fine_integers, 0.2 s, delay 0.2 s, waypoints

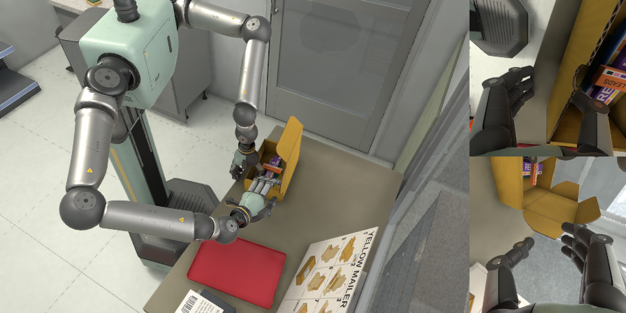R 564 -241 1014, 39 87 -30, -24 41 88, 45, tips 0 -32 145, 23 31 147, 0 31 147, -23 31 147. L 441 -87 860, 1 -1 -100, 100 5 1, 43, tips 0 31 144, 23 -30 146, 0 -30 146, -23 -30 147. Base. Camera 645 -867 1934, -20 61 -77, 96 28 -3
56381,-24120,101435,286,22089,14935,4487,0,-3197,14469,2303,3061,14658,0,3060,14702,-2303,3061,14700,44105,-8736,85954,21595,22636,66,4341,0,3063,14435,2303,-3024,14630,0,-3047,14638,-2303,-3037,14665,0,0,0

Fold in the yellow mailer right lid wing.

58283,-26000,98151,-2714,20387,13762,7390,0,-4617,14472,2303,4461,14660,0,4460,14653,-2303,4461,14651,43990,-8631,84354,21831,22871,-476,5754,0,4549,14761,2303,-3031,14637,0,-2996,14639,-2303,-3094,14663,27,-23,-1
